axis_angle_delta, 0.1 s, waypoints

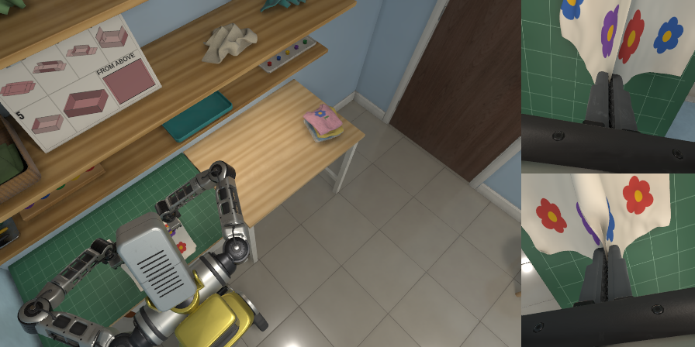R 425 -134 884, 10 0 -100, 99 -10 10, 3. L 449 130 895, 9 -1 -100, -99 10 -9, 2. Base. Camera -280 -73 2303, 38 -32 -86, -68 -73 -3

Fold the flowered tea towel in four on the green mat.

right position: 3.6 0.1 7.1; rotation: -0.07 -0.84 0.54 8.9; gripper: 0.0
left position: 1.5 0.1 7.2; rotation: -0.04 -0.84 0.53 8.7; gripper: 0.1
base: 0.1 0.0 0.0
